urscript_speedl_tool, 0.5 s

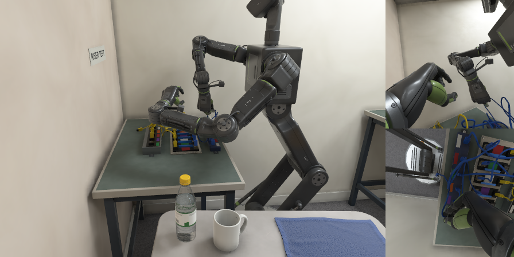R 105 420 1404, 35 58 74, -22 81 -54, 0, tips 15 36 125, 24 48 125, 6 50 127, -10 42 56, -22 42 51. L -53 295 1213, 45 38 81, 2 90 -43, 16, tips 15 -25 124, 15 -69 125, 6 -43 74, -10 -40 66, -22 -39 59. Base. Camera 553, 0 35 94, 100 1 0

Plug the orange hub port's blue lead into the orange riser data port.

speedl(in_tool([-0.024, 0.005, -0.008, 0.00, 0.00, 0.00]), a=5) # right
rq_move(255) # right
set_thumb([0.000, 0.000, 0.000]) # right
set_index([0.000, 0.000, 0.000]) # right
set_middle([0.000, 0.000, 0.000]) # right
set_ring([0.000, 0.000, 0.000]) # right
set_little([0.000, 0.000, 0.000]) # right
speedl(in_tool([0.000, 0.000, 0.000, 0.00, 0.00, 0.00]), a=5) # left
rq_move(213) # left
set_thumb([0.000, 0.000, 0.000]) # left
set_index([0.000, 0.000, 0.000]) # left
set_middle([0.000, 0.000, 0.000]) # left
set_ring([0.000, 0.000, 0.000]) # left
set_little([0.000, 0.000, 0.000]) # left
set_base([-0.021, 0.002, 0.000])
